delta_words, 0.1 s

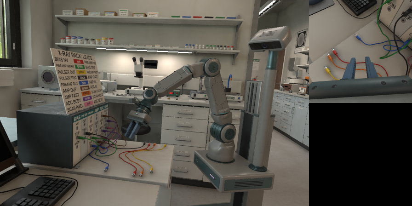R -101 309 977, -40 80 -44, -74 0 67, 23. Base. Camera 439, 1 15 99, 100 -6 0

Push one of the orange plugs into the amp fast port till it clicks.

R right 31 down 21 near 47 ccw 13 B500500500
